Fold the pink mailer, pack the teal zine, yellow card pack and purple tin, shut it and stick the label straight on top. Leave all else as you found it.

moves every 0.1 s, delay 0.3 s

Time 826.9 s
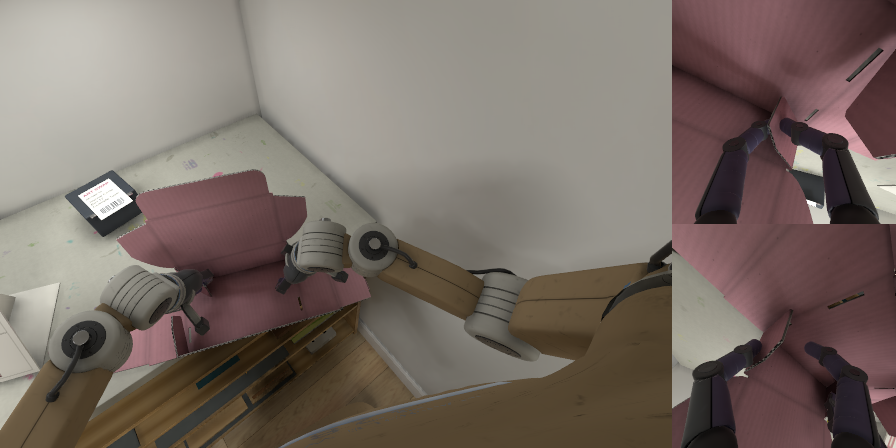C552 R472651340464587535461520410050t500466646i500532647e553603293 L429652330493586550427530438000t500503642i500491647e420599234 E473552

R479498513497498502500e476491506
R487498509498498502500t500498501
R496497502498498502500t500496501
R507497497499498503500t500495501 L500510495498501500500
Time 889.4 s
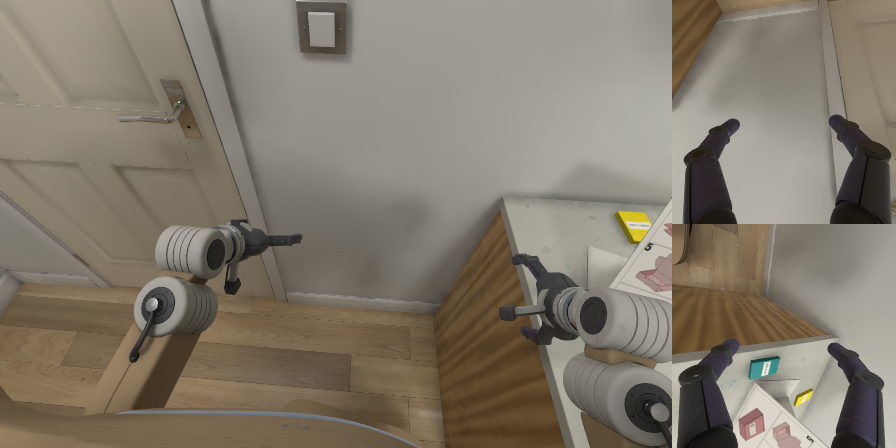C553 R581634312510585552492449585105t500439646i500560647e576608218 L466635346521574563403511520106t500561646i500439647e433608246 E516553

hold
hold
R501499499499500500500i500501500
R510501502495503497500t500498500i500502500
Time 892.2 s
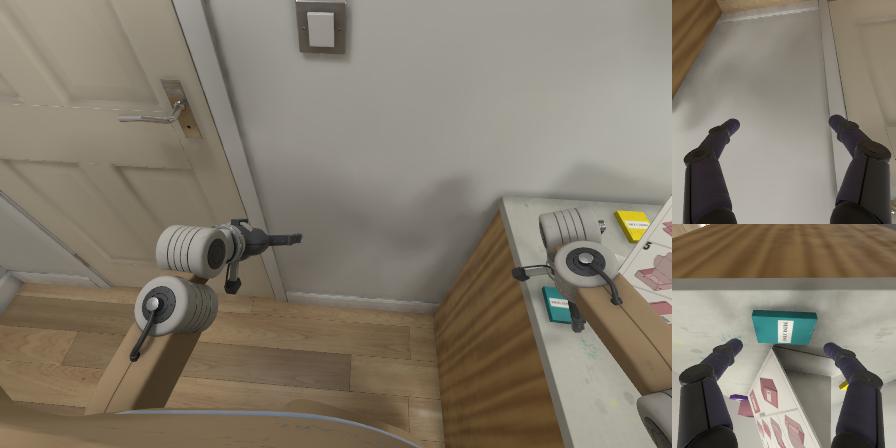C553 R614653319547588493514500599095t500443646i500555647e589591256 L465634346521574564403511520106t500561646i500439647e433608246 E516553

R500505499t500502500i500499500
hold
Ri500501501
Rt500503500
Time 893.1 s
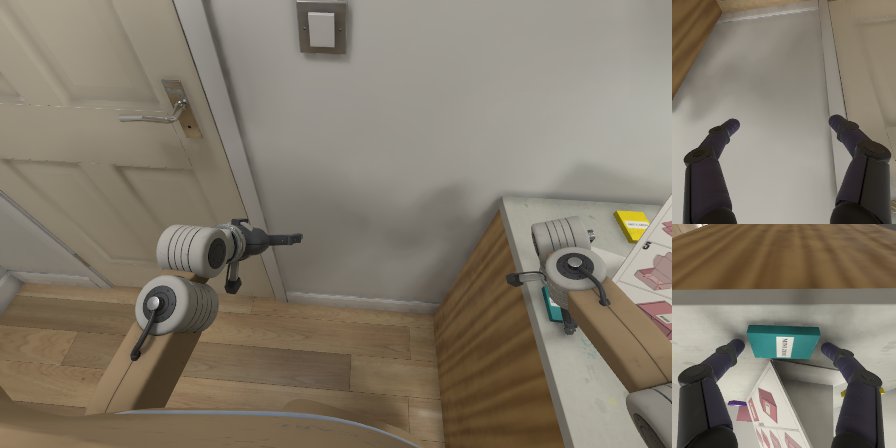C553 R614658320547588494513499599090t500445646i500552646e587591258 L466634347521574564403511520106t500561646i500439647e433608247 E516553

Rt500502500i500495500
Rt500497500i500495500
Ri500495500
Ri500495500
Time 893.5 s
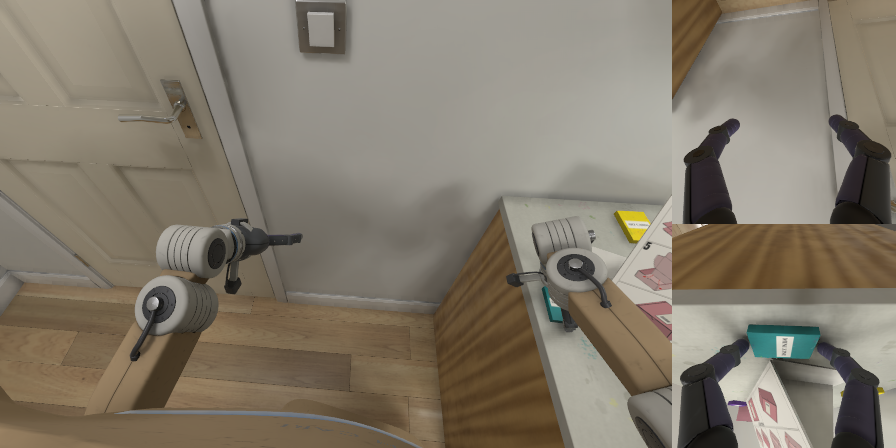C553 R614658320547588494513499599080t500451646i500547647e587592257 L465634346521574564403511520106t500561646i500439647e433608246 E516553

Ri500495500
Ri500495500
Ri500495500
Ri500495500
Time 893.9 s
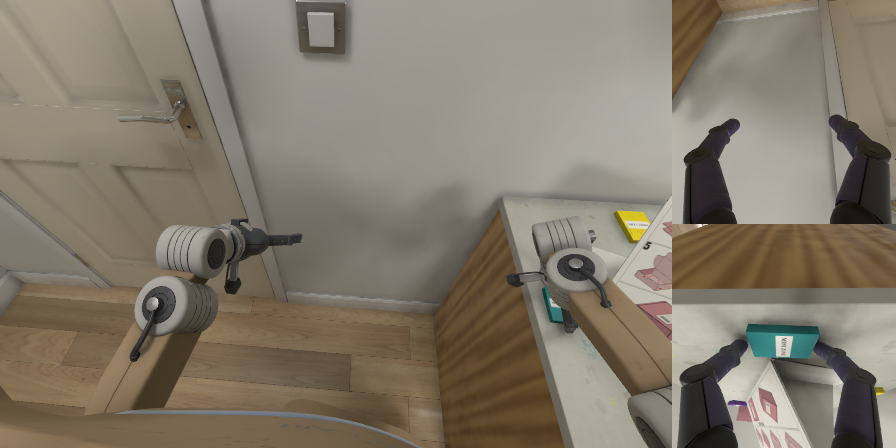C553 R614658320547588494513499599077t500448646i500542647e587592257 L465634346521574564403511520106t500561646i500439647e433608246 E516553

Ri500495500
Ri500495500
Rt500508500i500495499
Rt500515500i500487497
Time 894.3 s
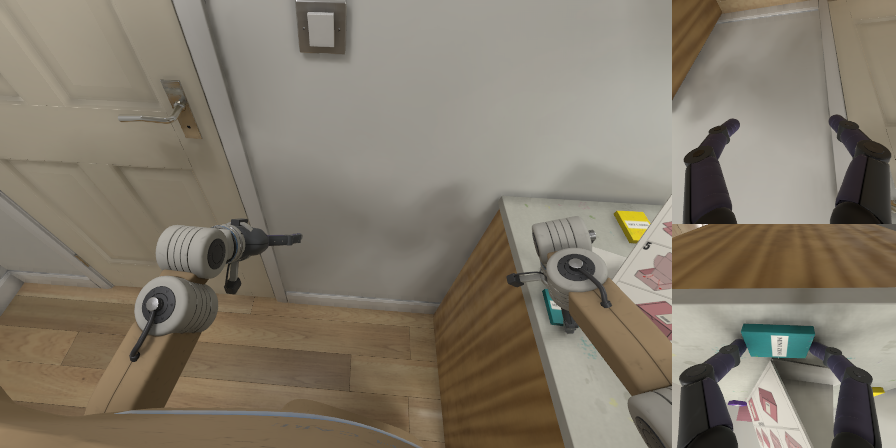C553 R614658320547588494513499599073t500448646i500537647e587592257 L465634346521574564403511520106t500561646i500439647e433608246 E516553

R499497499t500520499i500478495 L493500498500499501500t500501500i500499500
R499496499t500519499i500475494 L482502495499497502500
R500493499i500474494 L473503493499495503500t500501500
R500489499 L470503493499495503500
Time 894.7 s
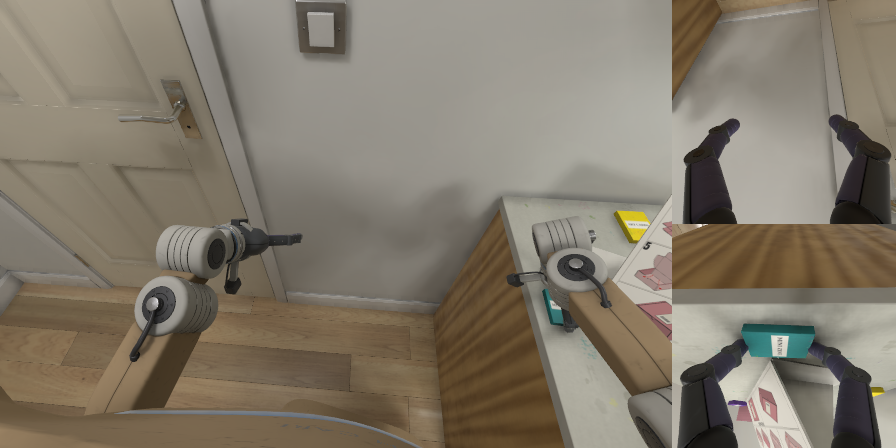C553 R614658320547588494513499599068t500451646i500536647e587592257 L464635346521574564402510520106t500562646i500439647e432608246 E516553

R499480498503500500500 L469504493498495503500
R498468494509500501500 L470504493498495503500
R495463487513500502500 L471503493499495503500e499499492
R491464477514500502500 L470503493499494503500e499499493
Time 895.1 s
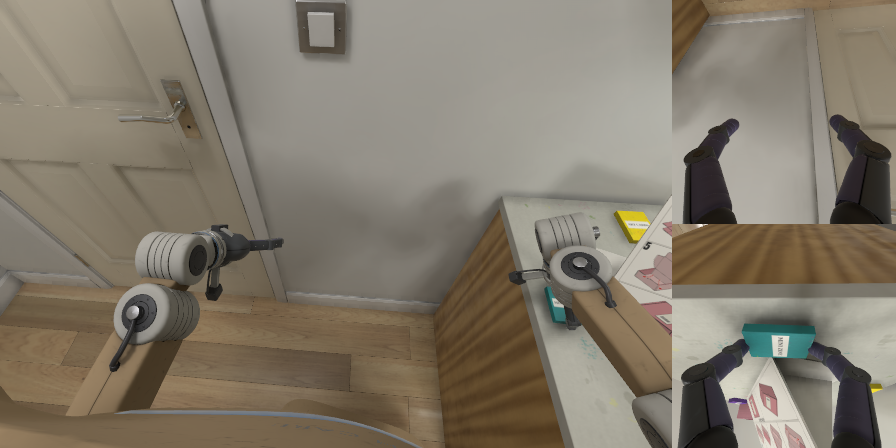C553 R614654320547588495513499599068t500451646i500536647e588592256 L454636344514576563401507514108t500562646i500438647e429608243 E516553

R488468471513500502500 L469504493499494503500
R486470469512500502500 L469504494499495503500
R489477476509500502500 L475503495499496503500
R494488487
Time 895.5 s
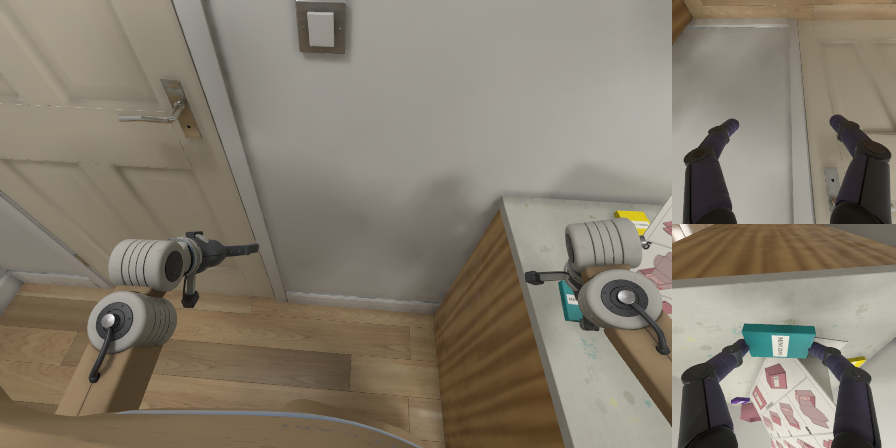C553 R611640314545589511513481597068t500451646i500536647e597595244 L442638341506578562400503506108t500562646i500438647e429607239 E516553

L495499499
R499499500500500500500
hold
hold
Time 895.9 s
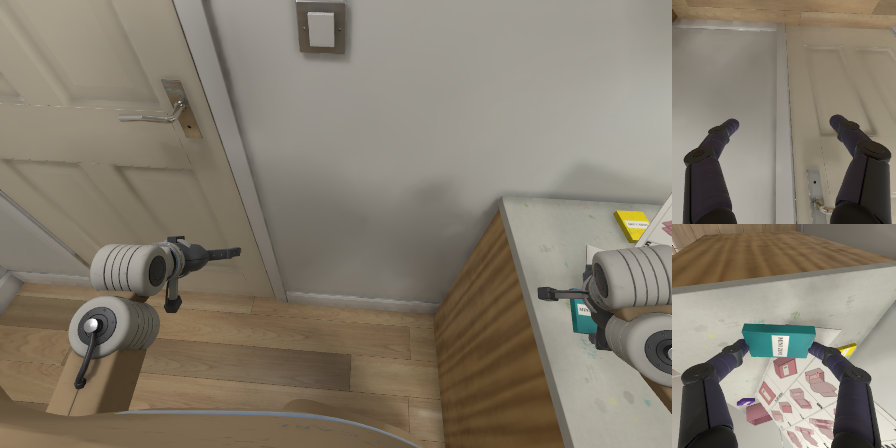C553 R607633306543588521513471595068t500451646i500536647e604596233 L434640340501579562400500501108t500562646i500438647e429607237 E516553

B500500498
B501501492
B502503482
B502504473
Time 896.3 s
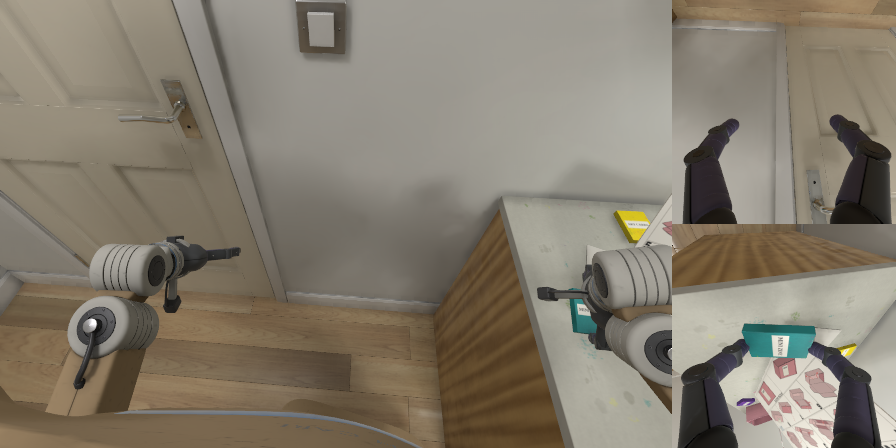C553 R607633306543588521513471595068t500451646i500536647e604596233 L434639340501579562400500501108t500562646i500438647e429607237 E516553

B503504464
B504505455
B504507447
B504508439
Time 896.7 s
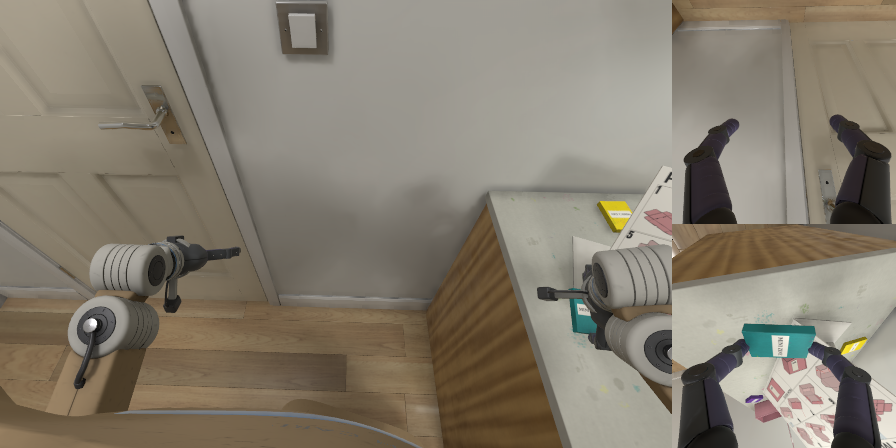C553 R607633307543588521513471595068t500451646i500536647e604596234 L434640340501579562400500501108t500562646i500438647e429607236 E516553

B505508433
B506509427
B507510424
B507510420
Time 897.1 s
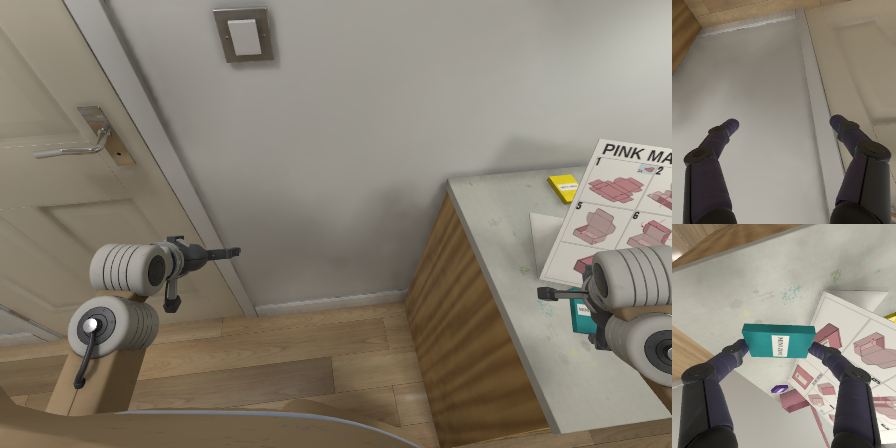C553 R607633307543588521513471595068t500451646i500536647e604596233 L434639340501579562400500501108t500562646i500438647e429607237 E516553

B507510418
B506510419
B506510417
B507510418
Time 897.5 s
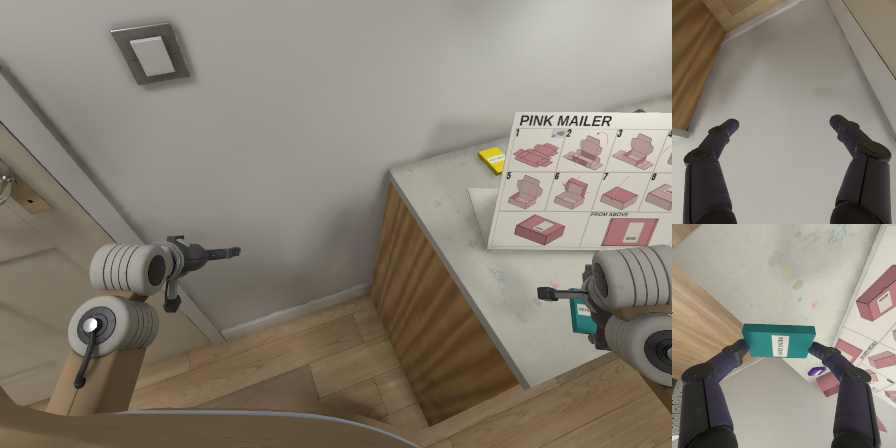C553 R607633306542588521513471595068t500451646i500536647e604596232 L434640340501579562400500501108t500562646i500438647e429607237 E516553

B507510423
B506510425
B505509430
B505508437
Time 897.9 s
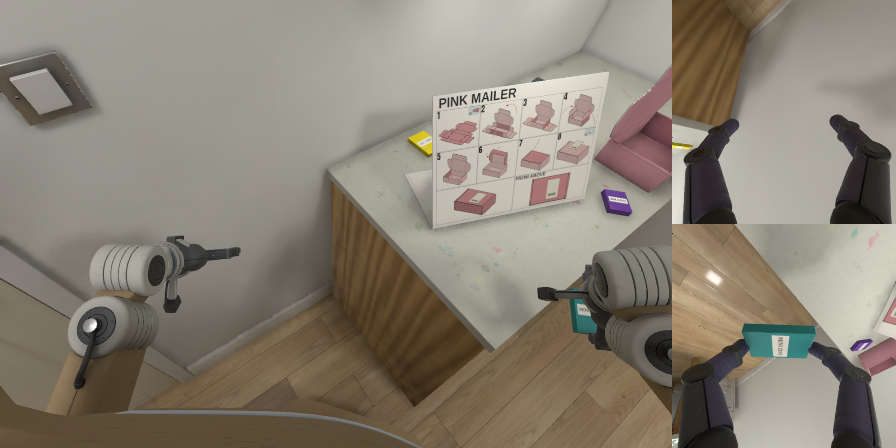C553 R607633307542588522513471595068t500451646i500536647e604596235 L434639340501579562400500501108t500562646i500438647e429607235 E516553

B505507441
B504506450
B503505459
B503504467
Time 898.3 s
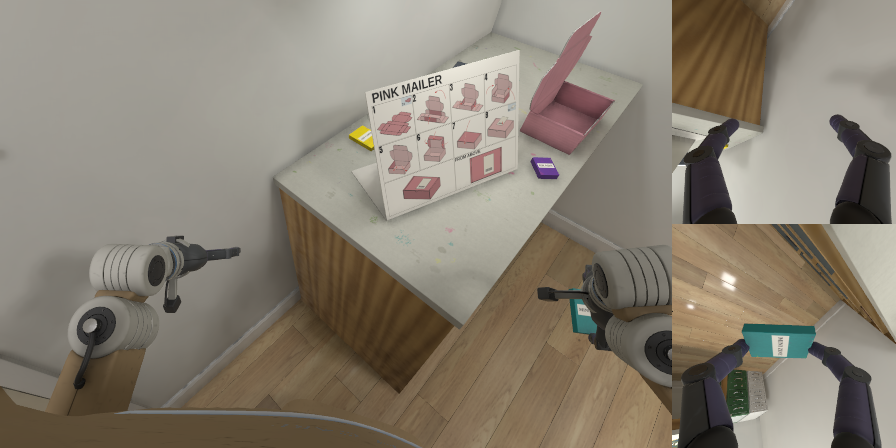C553 R607633306542588522513471595068t500451646i500536647e604596235 L434639340501579562400500501108t500562646i500438647e429607235 E516553

B502503477
B501502486
B501502493
B503507489
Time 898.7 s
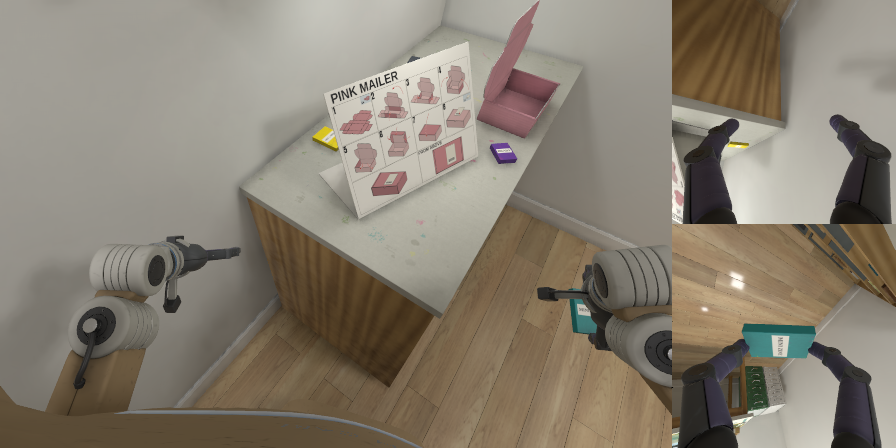C553 R607633306542588521513471595068t500451646i500536647e604596233 L434639340501579562400500501108t500562646i500438647e429607236 E516553

B506516477
B511525462
B515534448
B519541438
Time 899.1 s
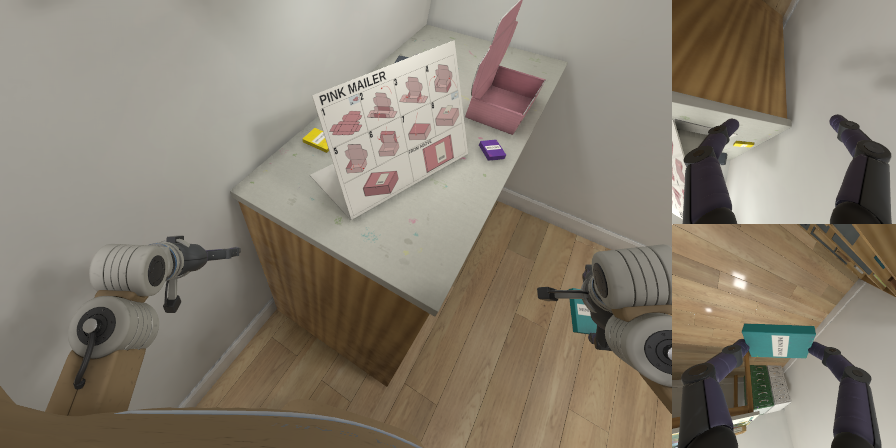C553 R607633307542588522513471595068t500451646i500536647e603596233 L433639340500579562400500501108t500562646i500438647e428607238 E516553

B521545430
B522546428
R501499498 B522546428
B520544433
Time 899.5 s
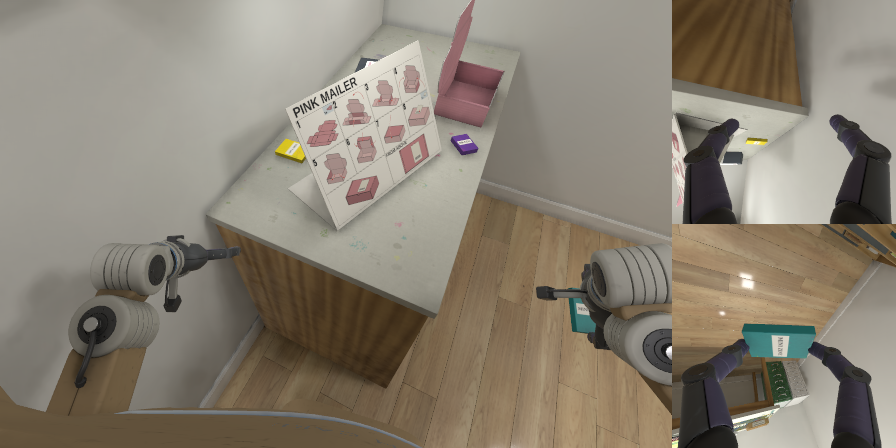C553 R607633307543588521513471595068t500451646i500536647e606596234 L434640340501579562400500501108t500562646i500438647e431607235 E516553

B518539440
B515532450
B510523465
B506514480
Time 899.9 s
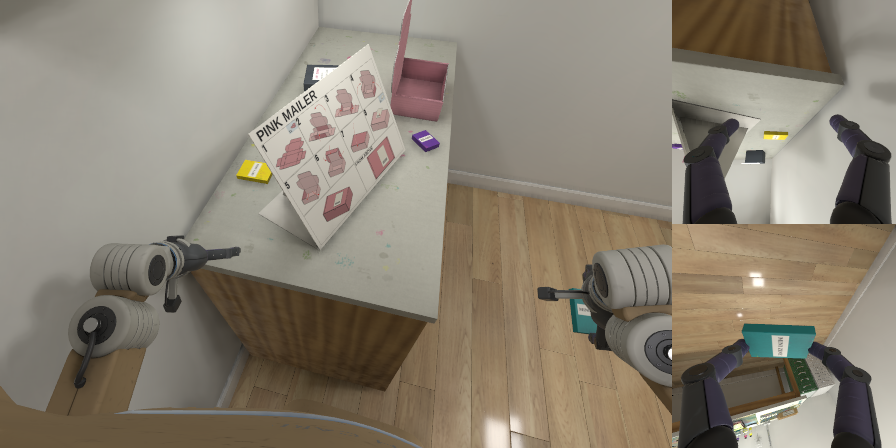C553 R607633306543588521513471595068t500451646i500536647e606596233 L434640340501579562400500501108t500562646i500438647e431607234 E516553

hold
hold
hold
hold
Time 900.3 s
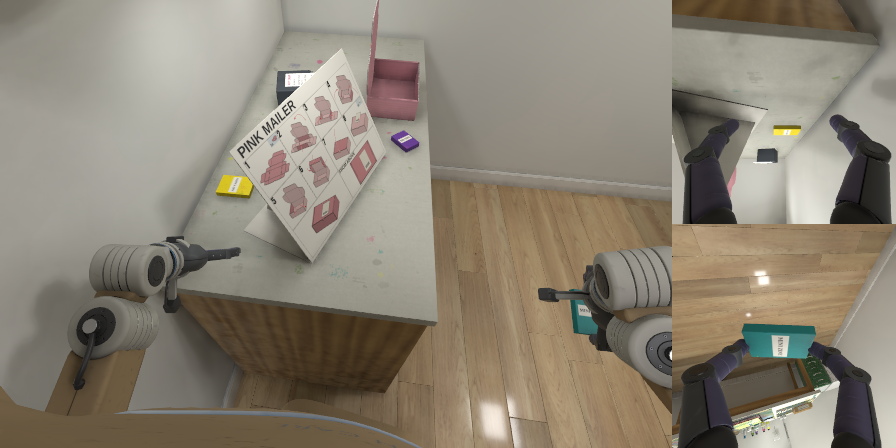C553 R608633306543588521513471595068t500451646i500536647e605596232 L434640340501579562400500501108t500562646i500438647e430607236 E516553

hold
hold
hold
hold
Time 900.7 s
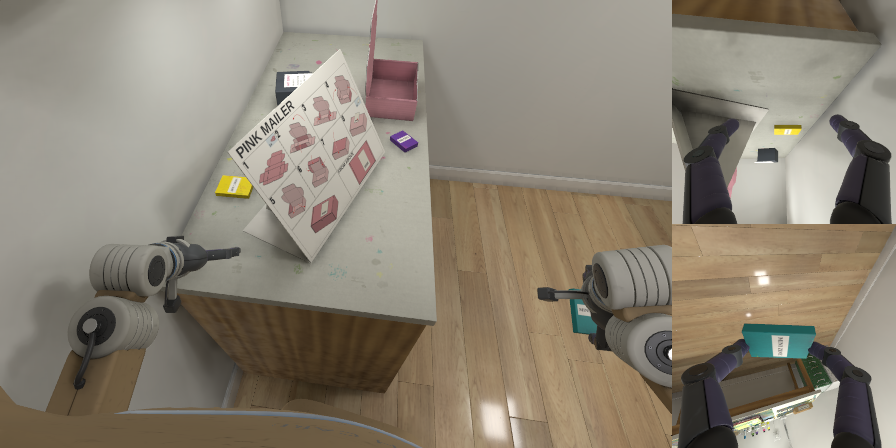C553 R607633306543588521513471595068t500451646i500536647e604596232 L434639340501579562400500501108t500562646i500438647e429607237 E516553

L500501522500501500500
L501504545500503500500
L502505556500503500500
L502505556500503500500
L501505555500503500500e504496555
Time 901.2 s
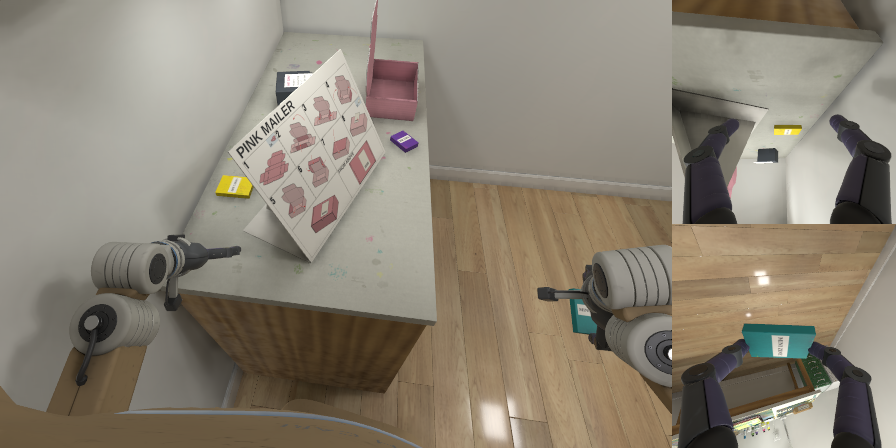C553 R607633307543588521513471595068t500451646i500536647e604596233 L434640344501579562400500502108t500562646i500438647e430607241 E516553

L501504553500503500500
L502504553501503500500
L501504554501503500500
L501504554500503500500
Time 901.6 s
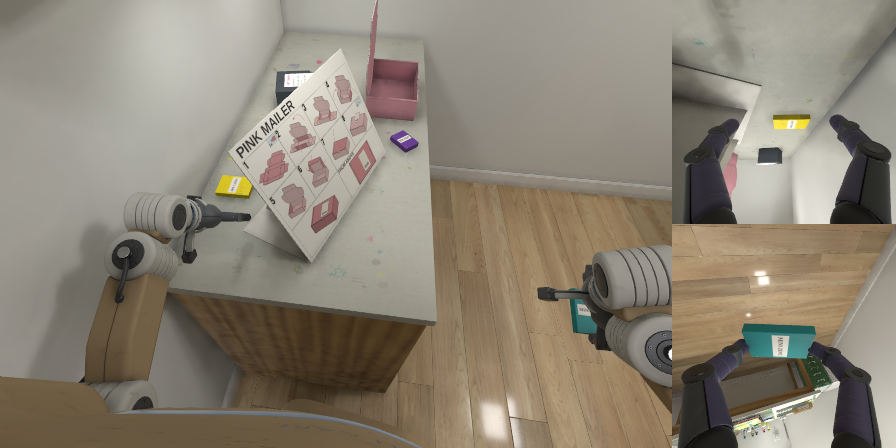C553 R607633306543588521513471595068t500451646i500536647e604596232 L435643367504579561400500506108t500562646i500438647e433608264 E516553

L501503550500503500500
L501501530
L500499510
L499498499
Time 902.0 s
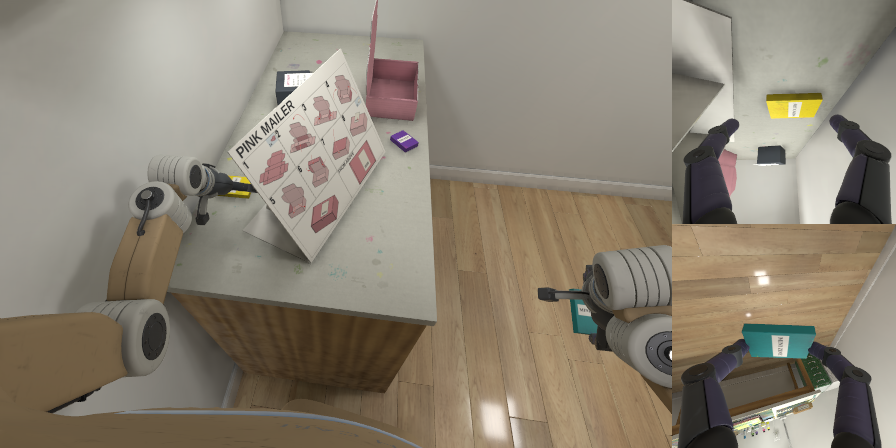C553 R607633306543588521513471595068t500451646i500536647e604596232 L436646391507579561401500511108t500562646i500438647e432600287 E516553

hold
L499500500t500499500i500501500
L496509505t500495501i500507501
L493517508t500499500i500501500
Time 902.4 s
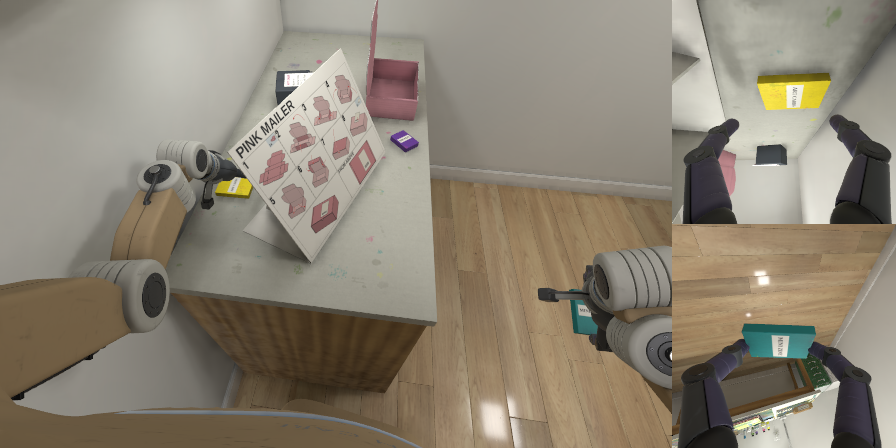C553 R607633306543588521513471595068t500451646i500536647e604596232 L436646399508579561401500513108t500562646i500438647e431596295 E516553

L494519505t500495501i500507501
L496516502t500501500i500499500
L498514500
L500511499i500497499
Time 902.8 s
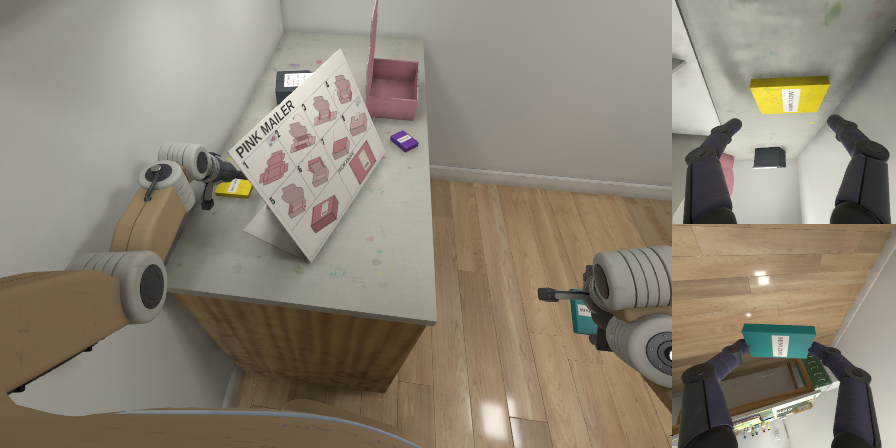C553 R607633306543588521513471595068t500451646i500536647e604596232 L435650401508579561401500513101t500560646i500442647e430594298 E516553

L500506498
hold
hold
hold
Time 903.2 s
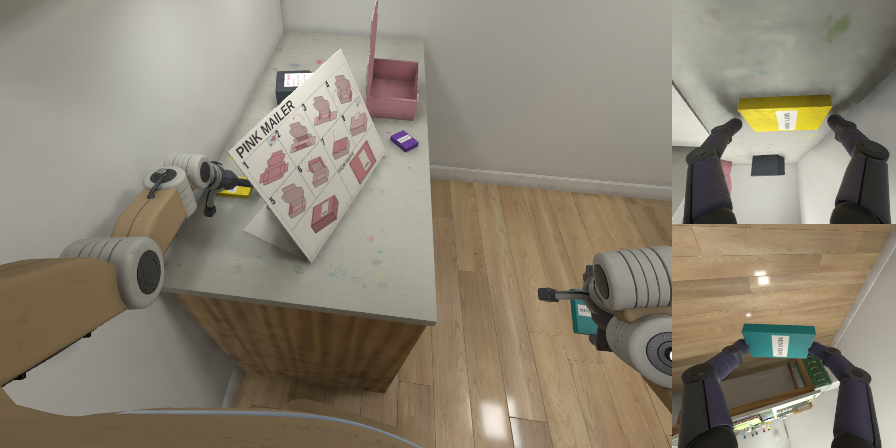C553 R607633306543588521513471595068t500451646i500536647e604596232 L434657402508579561401500513102t500560646i500441647e429591301 E516553

hold
hold
L501498499
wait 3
Lt500494500i500505500
hold
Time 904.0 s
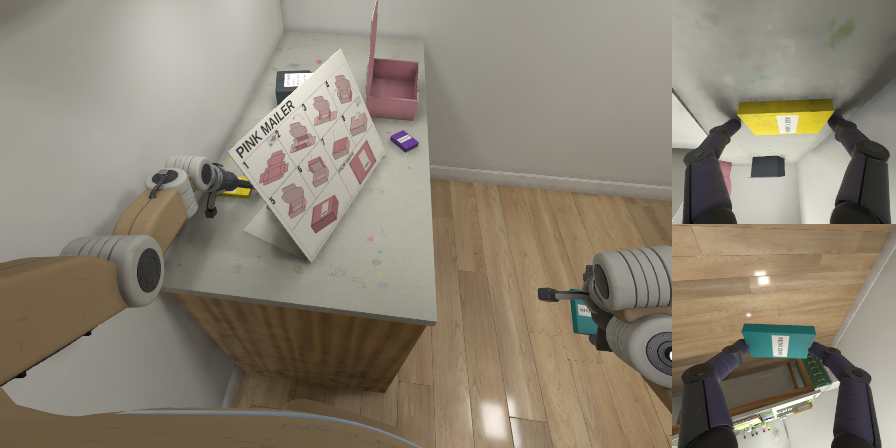C553 R607633306543588521513471595068t500451646i500536647e604596232 L434658402508579561401500512103t500560646i500440646e430591301 E516553

L500498498i500505500
Li500506500
Li500506500
Lt500503499i500506500
Li500506500
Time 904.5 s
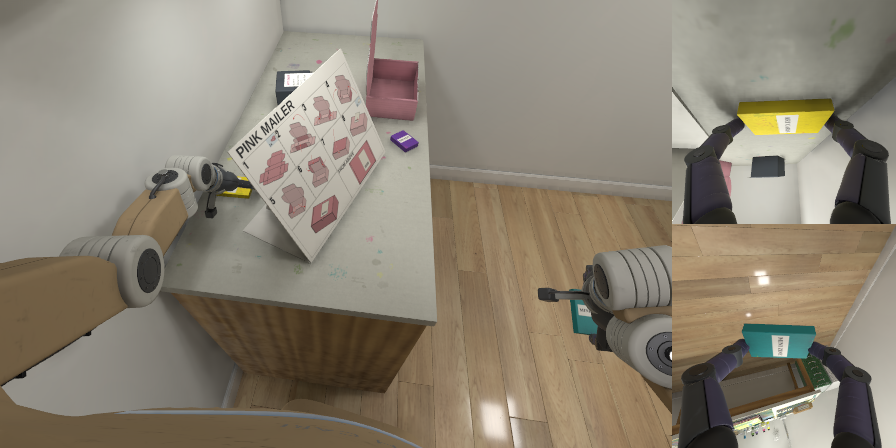C553 R607633306543588521513471595068t500451646i500536647e604596232 L434658402508579561401500512093t500555646i500445646e430591301 E516553

Lt500503500i500506500
Li500506500
Li500506500
Li500506500
Lt500493500i500504500
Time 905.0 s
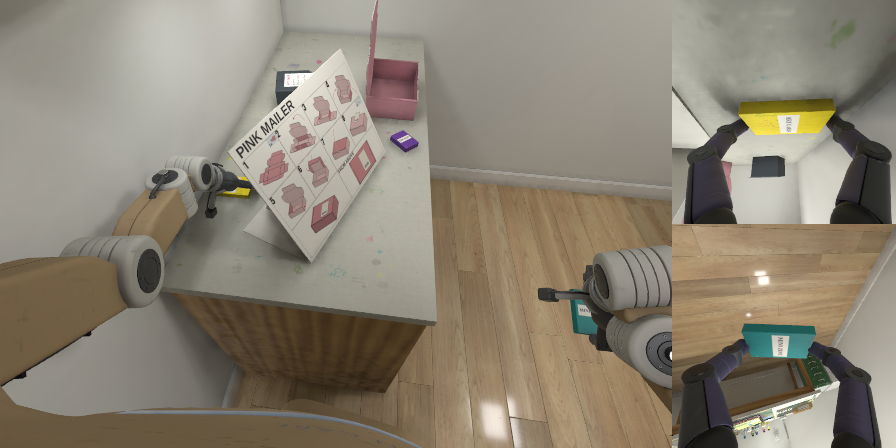C553 R607633306543588521513471595068t500451646i500536647e604596232 L434658402508579561401500513089t500558646i500452646e430591301 E516553

Lt500486500i500512499
Lt500480500i500522498
R494499502500496499500 Lt500481500i500526497
R484499506499490497500 Lt500480500i500528496
R477498509498485496500
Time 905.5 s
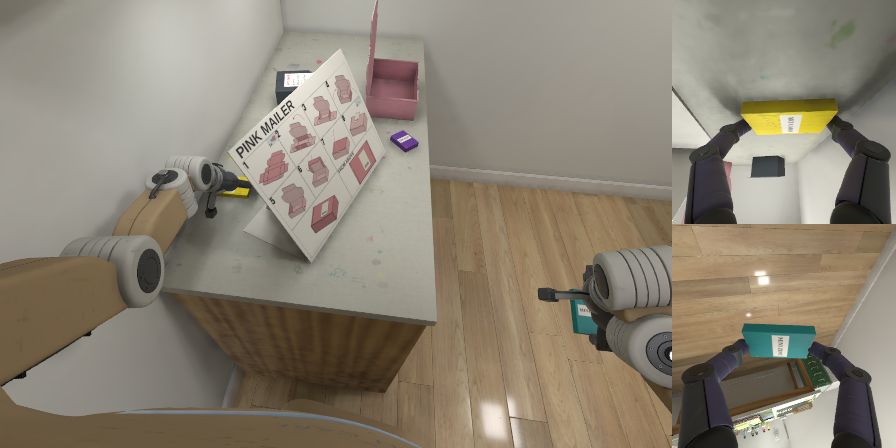C553 R607633306543588521513471595068t500451646i500536647e604596232 L434658402508579561401500512084t500556646i500455646e430591301 E516553

R475498511498484496500 Li500527496
R474499511499483497500
R474499511499483497500
R475498510499483496500
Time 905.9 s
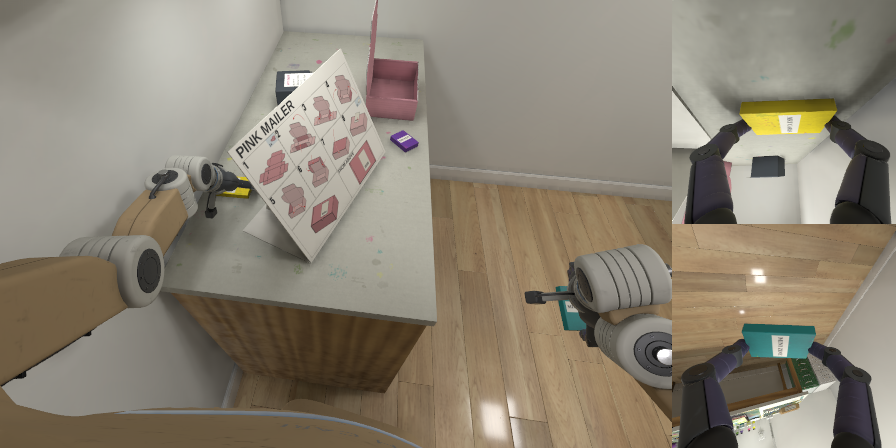C553 R601633309543587525500472596068t500451646i500536647e604596234 L434658402508579561401500512083t500555646i500455646e429591301 E516553

R475498510498483496500
R475499511498483496500 L500497498
R475499511498484497500 L500496498
R475499510498483497500 L500492499
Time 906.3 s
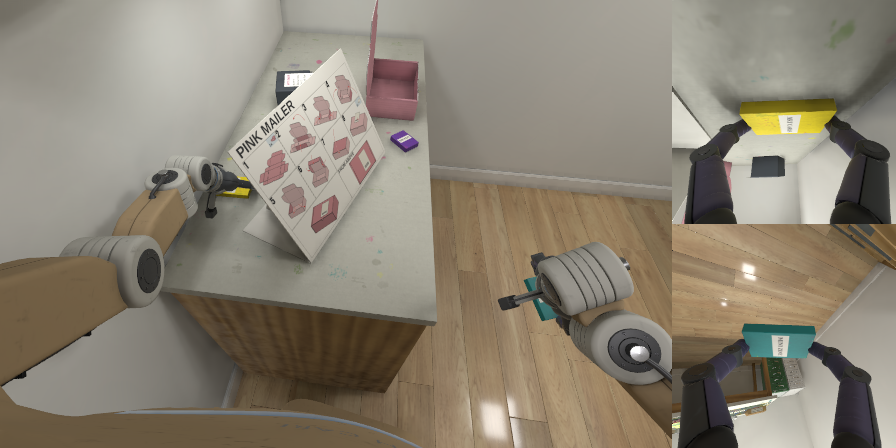C553 R591633314541585534475475593068t500451646i500536647e601596237 L434658402508579561401500512083t500555646i500455646e430591301 E516553

R474498510499483497500 L500489499e504500499
R475498511499483496500 L502482491
R475499511499483496500 L504472478500500501500
R476499510498483497500 L503470466501499501500
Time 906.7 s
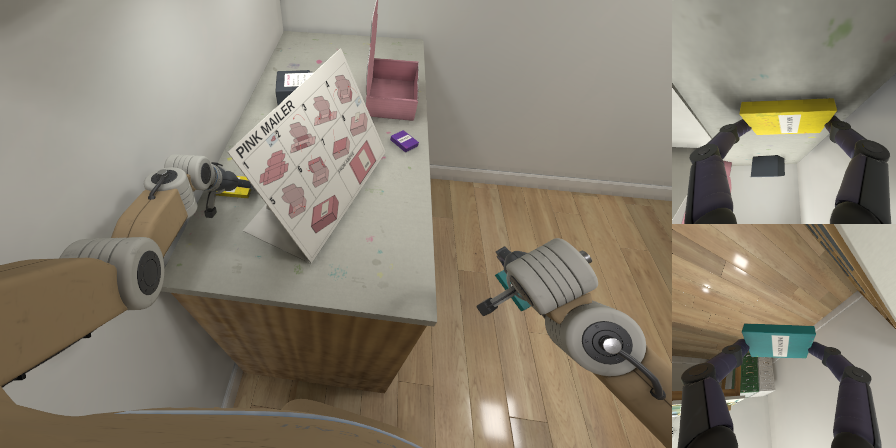C553 R579633320535584541448481583068t500451646i500536647e596596242 L434656402508579561401500512083t500555646i500455646e430592300 E516553

R476498509498484497500 L500478457501497501500
R475499510499484497500 L498487453501496501500
R475499511499483496500 L497490452500496501500e500517456
R476498511498483496500 L498490451500497501500e500513456
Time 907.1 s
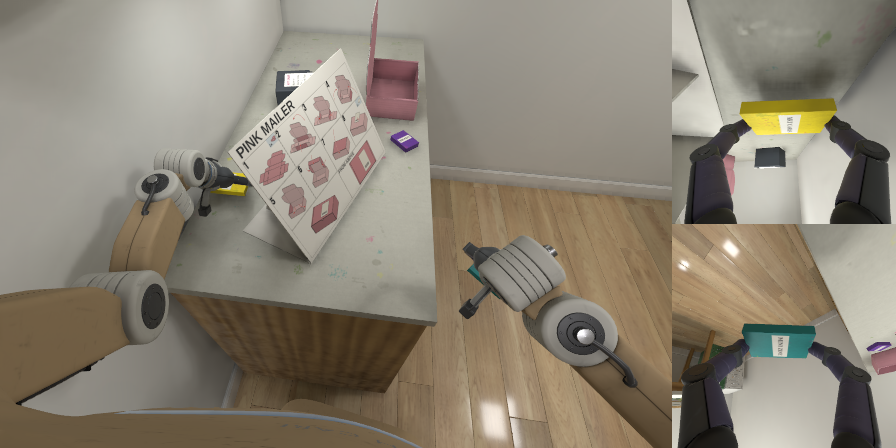C553 R569632325530583547430486570068t500451646i500536647e593597244 L435647394507579561401499512083t500555646i500455646e431599289 E516553

R476498511498483497500 L498490452500497501500e498509457
R475499511499483497500 L503490452500499500500
R476499510499484497500 L510490454500502499500
R476498510498483497500 L518490457499504499500
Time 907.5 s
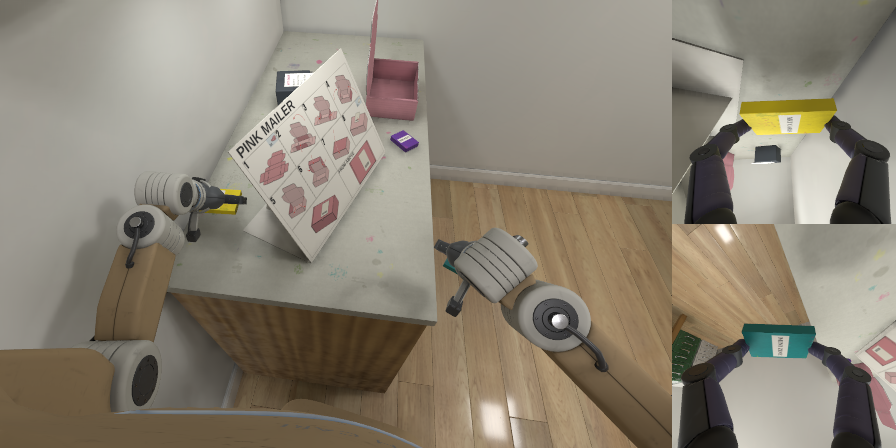C553 R558632330523583551415492552068t500451646i500536647e587597248 L433642374502578562400497506083t500555646i500455646e431607270 E516553

R476498511498483497500 L526491461499506499500
R476499511498483497500 L531491464498508499500
R476498511499483497500 L535490467498509499500
R481498508499487498500 L529492474498508499500
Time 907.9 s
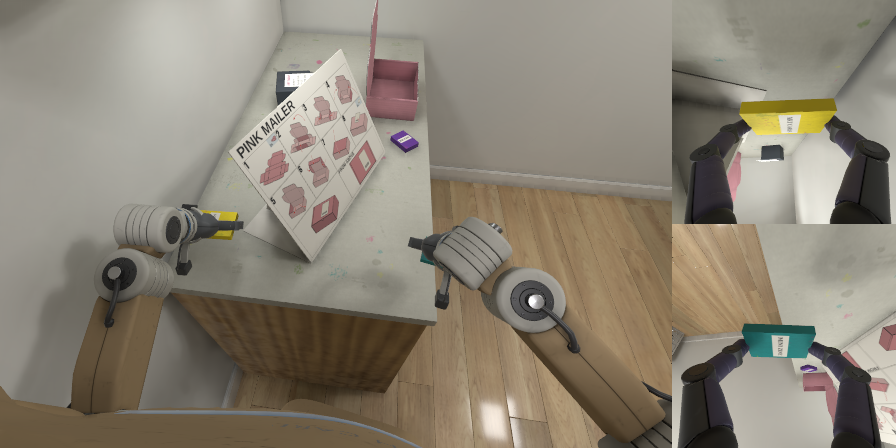C553 R547633335514583553404498529068t500451646i500536647e580597251 L437639355503578562400498508083t500555646i500455646e432609252 E516553

L516496486
R498498500500498500500 L507499495
hold
hold
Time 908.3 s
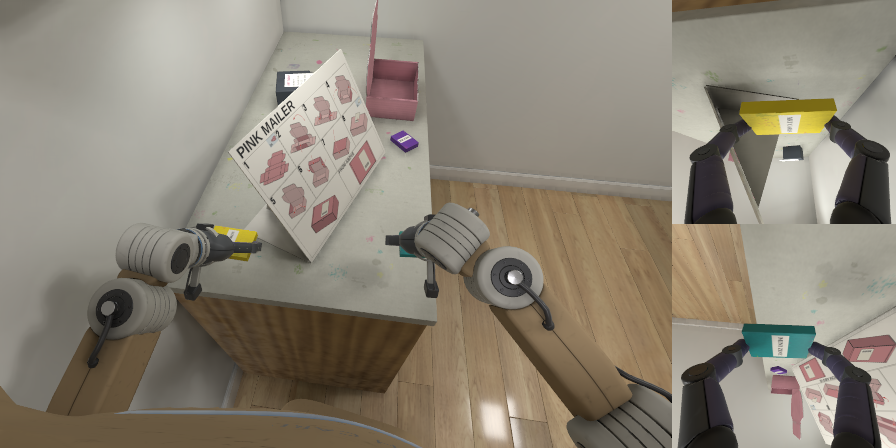C553 R538633340506584553400503506068t500451646i500536647e573596255 L449635342511580560402499519083t500555646i500455646e426608244 E516553

hold
hold
R502499499
L501499499
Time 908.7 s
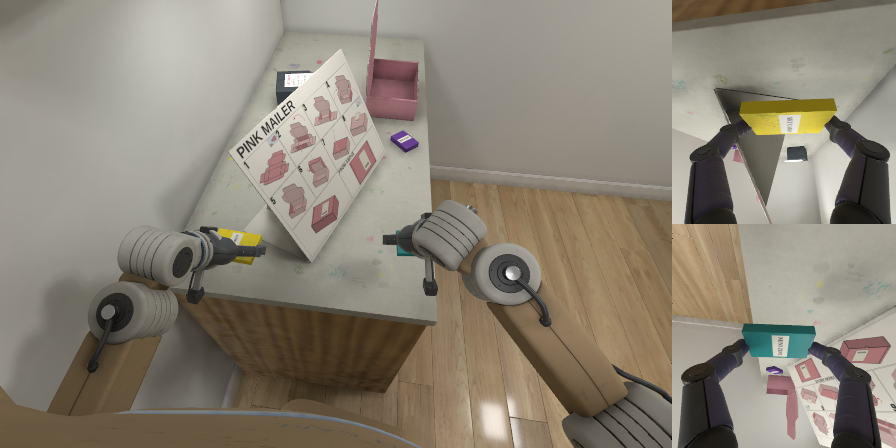C553 R537632341505585553400503504068t500451646i500536647e572596255 L451635341512580559402500520083t500555646i500455646e426608243 E516553

R501498499
hold
hold
hold
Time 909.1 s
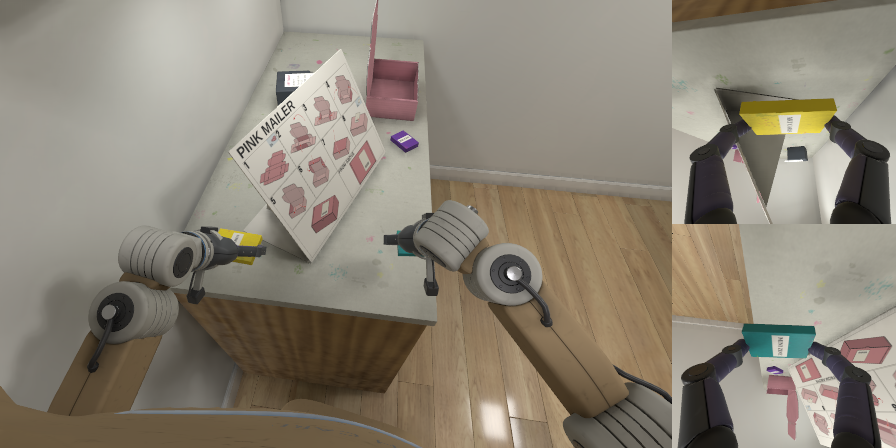C553 R537633341505585553400503505068t500451646i500536647e572596255 L451636341512580559402500520083t500555646i500455646e426608243 E516553

B499498503
B498494509
B497489515
B495483522
B493479528
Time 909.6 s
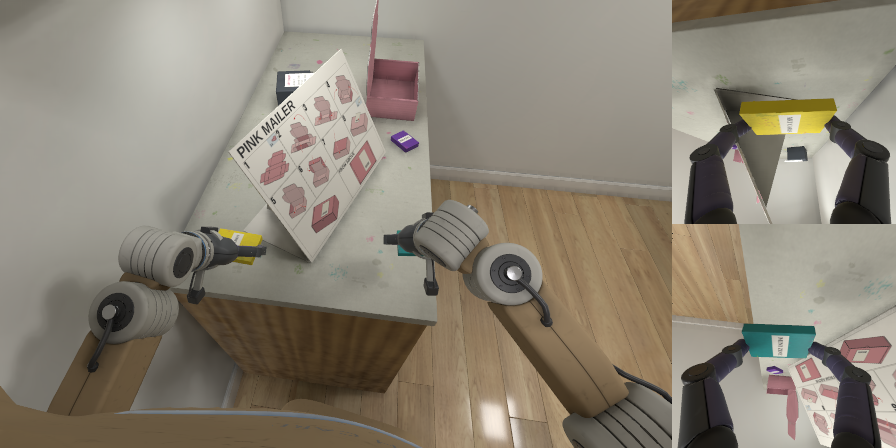C553 R537632340505585553400503505068t500451646i500536647e573596255 L451636341512580559402500520083t500555646i500455646e426608243 E516553

B492474534
L501498499 B491470540
B490466546
B489462551
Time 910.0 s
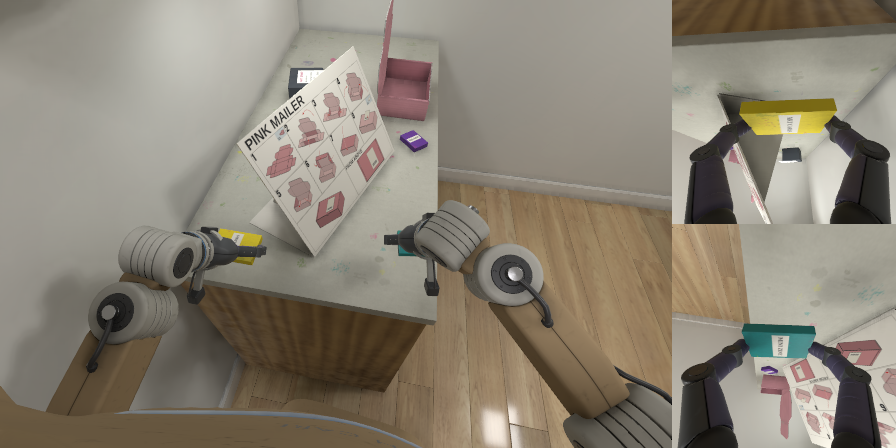C553 R537632340505585553400503505068t500451646i500536647e573596255 L451636340512580559402500520083t500555646i500455646e426608243 E516553

B488457557
B487454561
B486450566
B486448569
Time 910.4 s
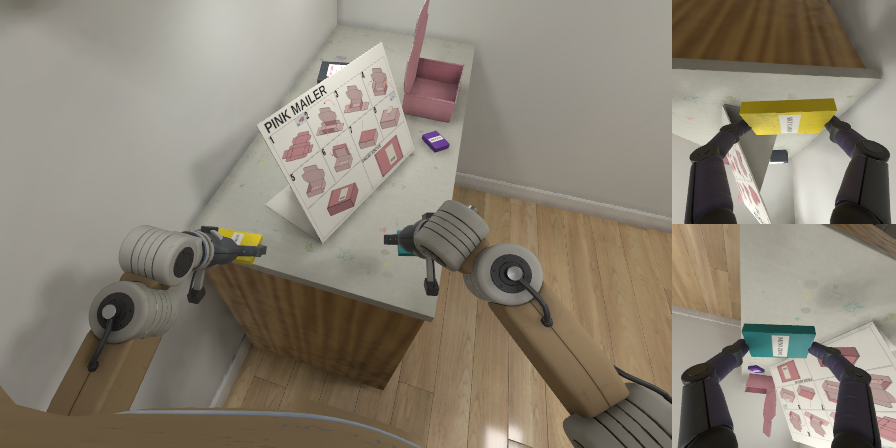C553 R537632340505585553400503505068t500451646i500536647e574596255 L451636341512580559402500520083t500555646i500455646e428608240 E516553

B485443575
B484441578
B484439581
B484439582
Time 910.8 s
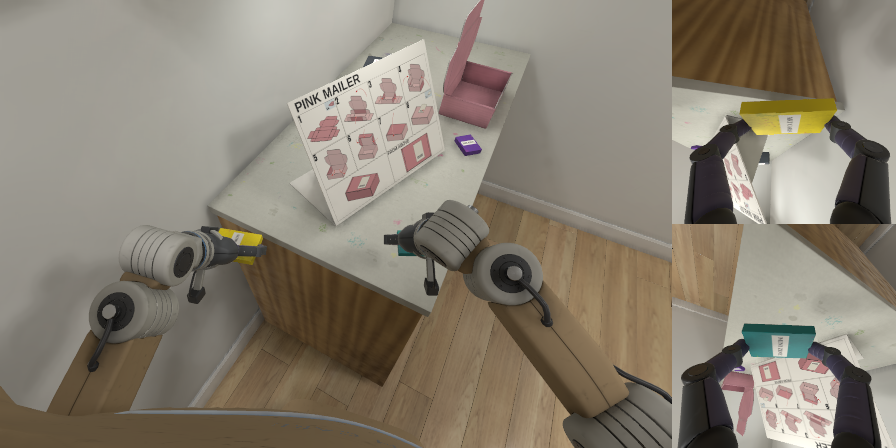C553 R537632341505585553400503505068t500451646i500536647e573596255 L451636341512580559402500520083t500555646i500455646e426608243 E516553

B483436584
B483435585
B483434587
B483434588
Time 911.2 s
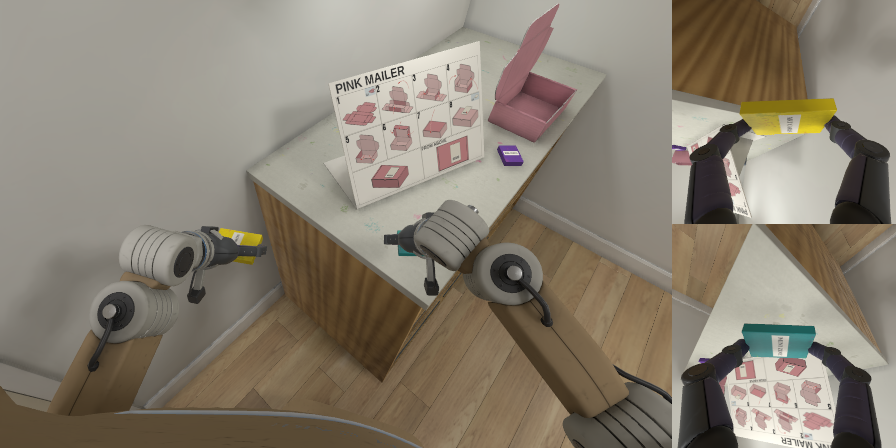C553 R537632341505585553400503505068t500451646i500536647e573596255 L451636341512580559402500520083t500555646i500455646e426608244 E516553

B484435586
B484434586
B484436584
B483437584
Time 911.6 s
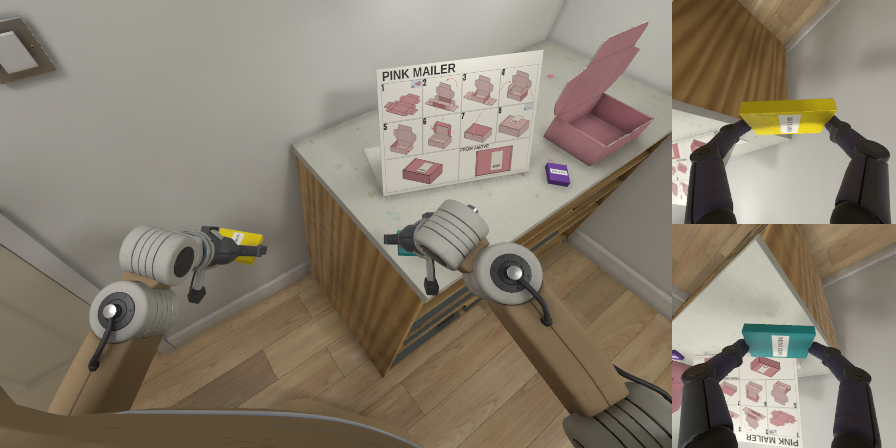C553 R537632341505585553400503505068t500451646i500536647e575596256 L451636341512580559402500520083t500555646i500455646e429608239 E516553

B484438582
B485440578
B485444574
B485447571
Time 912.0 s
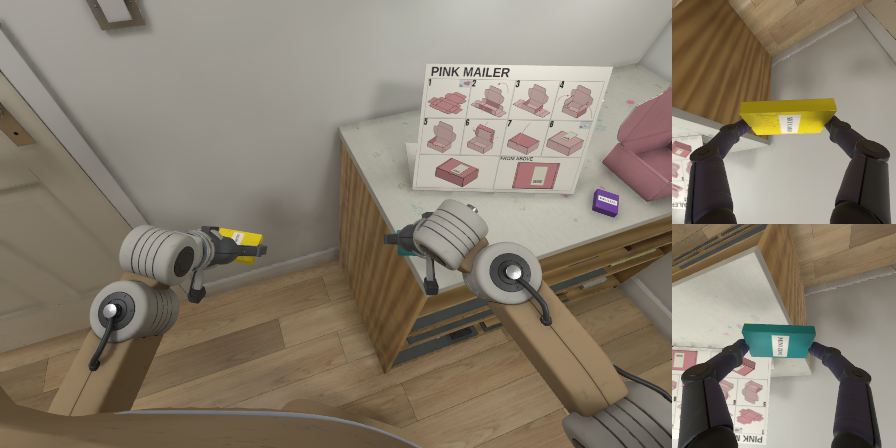C553 R537632341505585553400503505068t500451646i500536647e572596255 L451636341512580559402500520083t500555646i500455646e426608244 E516553

B486449568
B487451565
B488456558
B488459554
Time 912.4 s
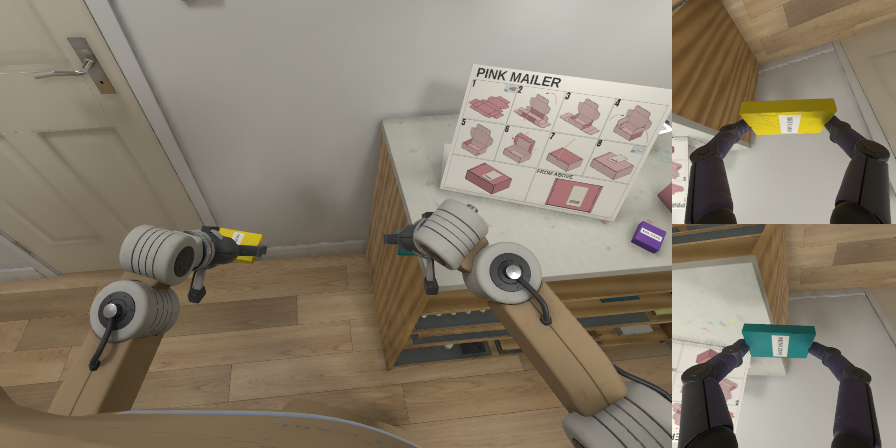C553 R537632341505585553400503505068t500451646i500536647e574596256 L451636341512580559402500520083t500555646i500455646e428608240 E516553

B489462550
B491468543
B492472537
B493476532
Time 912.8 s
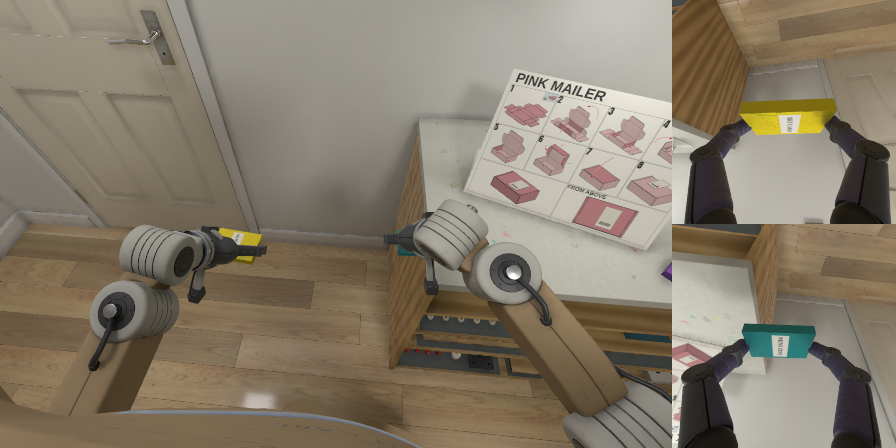C553 R537632341505585553400503505068t500451646i500536647e572596255 L451636341512580559402500520083t500555646i500455646e426608244 E516553

B494481526
B495486519
B497491512
B499496506
